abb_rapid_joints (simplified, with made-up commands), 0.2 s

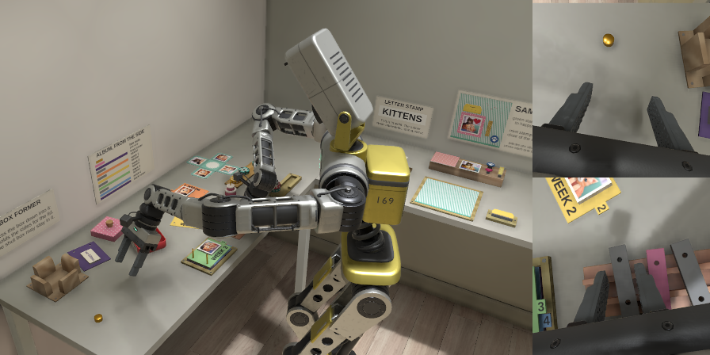R joints 84 33 -114 129 -138 89 124, 375 -132 37, 47 -17 -87, -33 -94 0, 32. L joints 92 21 -110 67 -115 79 103, 622 222 102, 36 43 -83, 76 -65 0, 66. Torso joints 395. Base. Camera 142 1226 1007, 9 -86 -50, -99 -11 3
T_ROB_R: MoveAbsJ [83.5,33.1,-113.9,128.7,-137.9,88.7,123.9], v10, fine, tool0;
T_ROB_R: g_MoveTo 31.6;
T_ROB_L: MoveAbsJ [92.4,21.0,-110.0,67.1,-115.2,78.8,102.7], v10, fine, tool0;
T_ROB_L: g_MoveTo 66.1;
Set_torso [394.9];
Set_base [0.0,0.0,0.0];

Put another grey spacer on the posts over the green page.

T_ROB_R: MoveAbsJ [82.9,32.5,-115.4,127.7,-139.4,87.5,124.8], v50, fine, tool0;
T_ROB_L: MoveAbsJ [92.3,21.0,-110.0,67.1,-115.2,78.6,102.8], v10, fine, tool0;
Set_torso [396.2];
